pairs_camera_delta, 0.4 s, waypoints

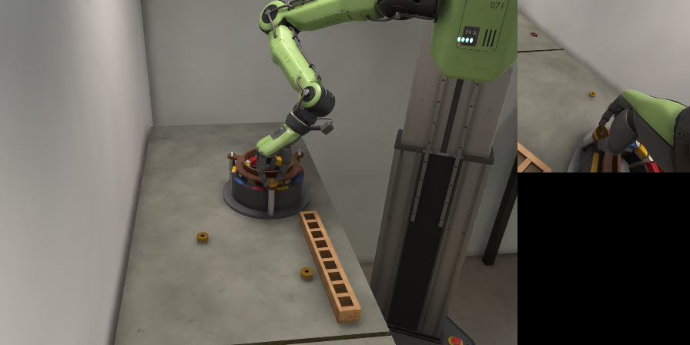R 34 18 1186, -3 87 48, -97 10 -23, 9, tips 9 30 124, 20 64 125, 7 45 70, -10 42 62. Base. Camera 725, 2 -86 -50

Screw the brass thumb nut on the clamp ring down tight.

position x=+0 y=+0 z=+1 rotation rx=+0.0 ry=+0.4 rz=+0.2 grip=+5 thumb thumb_x=+8 thumb_y=-4 thumb_z=+0 index index_x=-6 index_y=+6 index_z=+0 middle middle_x=+0 middle_y=+0 middle_z=-1 ring ring_x=+0 ring_y=+0 ring_z=+0 | base forward=+0 left=+0 turn_left=+0.0
